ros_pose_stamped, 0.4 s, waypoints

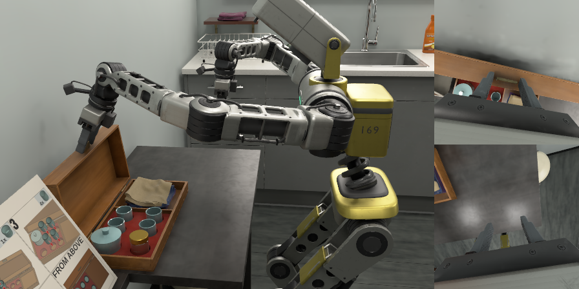R 366 -215 981, 9 0 -100, 0 -100 0, 59. L 677 194 1020, 45 0 -89, 0 -100 0, 54. Base. Camera 178 1212 1452, 13 -91 -38, -99 -13 -3
right_pose: {position: {x: 0.3659, y: -0.2149, z: 0.9806}, orientation: {x: -0.999, y: -0.001, z: -0.045, w: 0.002}}
right_gripper: {position: 0.0589}
left_pose: {position: {x: 0.6767, y: 0.1941, z: 1.0203}, orientation: {x: 0.972, y: 0.000, z: 0.233, w: 0.001}}
left_gripper: {position: 0.0536}
base: {forward: 0.0000, left: 0.0000, turn_left: 0.000}

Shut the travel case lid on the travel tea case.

right_pose: {position: {x: 0.3659, y: -0.2150, z: 0.9805}, orientation: {x: -0.999, y: -0.001, z: -0.045, w: 0.002}}
left_pose: {position: {x: 0.6767, y: 0.1948, z: 1.0173}, orientation: {x: 0.973, y: 0.000, z: 0.233, w: 0.000}}
left_gripper: {position: 0.0486}
base: {forward: -0.0006, left: 0.0000, turn_left: 0.000}
